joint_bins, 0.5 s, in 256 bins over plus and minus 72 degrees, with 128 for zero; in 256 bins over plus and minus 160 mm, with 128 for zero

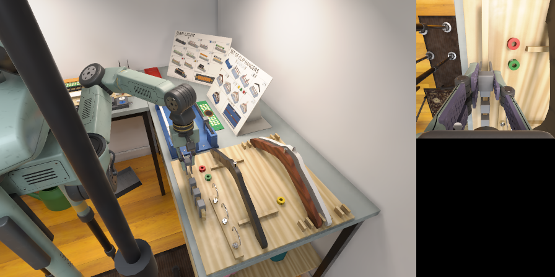R joints -84 109 65 138 59 92 35, 507 43 114, 0 0 -100, 100 -4 0, 21. Torso joints 603. Base. Camera 376 -520 681, 27 73 -63, 93 -37 -3

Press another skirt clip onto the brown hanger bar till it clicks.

108 119 126 113 137 140 162 0 128 128 128 128
